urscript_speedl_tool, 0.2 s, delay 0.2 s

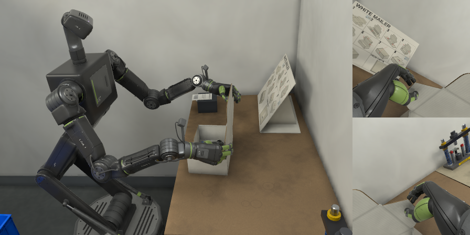R 109 694 1010, 63 35 70, 75 -1 -66, 21, tips 15 29 125, 23 67 126, 7 64 126, -10 40 67, -21 39 60. L 198 694 1378, 24 34 -91, -97 0 -25, 21, tips 15 -27 125, 24 -64 126, 6 -64 126, -10 -40 66, -22 -39 60. Base. Camera 884, -5 48 88, 99 11 0

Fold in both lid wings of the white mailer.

speedl(in_tool([0.001, -0.003, 0.003, 0.00, 0.00, 0.00]), a=5) # right
rq_move(242) # right
set_thumb([0.000, 0.015, 0.000]) # right
set_index([0.000, -0.016, 0.000]) # right
set_middle([0.000, -0.019, 0.000]) # right
set_ring([0.000, 0.000, 0.000]) # right
set_little([0.000, 0.000, 0.000]) # right
speedl(in_tool([0.001, 0.002, 0.002, 0.01, -0.02, -0.01]), a=5) # left
rq_move(244) # left
set_thumb([0.000, -0.015, 0.000]) # left
set_index([0.000, 0.021, -0.002]) # left
set_middle([0.000, 0.019, 0.000]) # left
set_ring([0.000, 0.000, 0.000]) # left
set_little([0.000, 0.000, 0.000]) # left
set_base([0.000, 0.000, 0.00])
